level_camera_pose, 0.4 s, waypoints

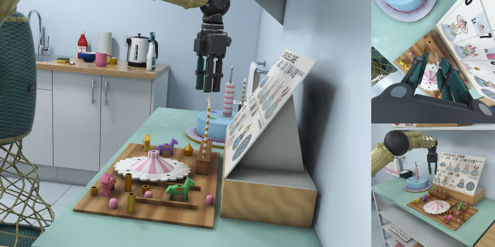R 78 164 1102, 1 100 2, 51 1 -86, 30. Base. Camera 1244, 2 25 97, 100 -8 0
R520541525501600502551501414030 B500500500

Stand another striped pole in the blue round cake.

R524542525502600502558500419030
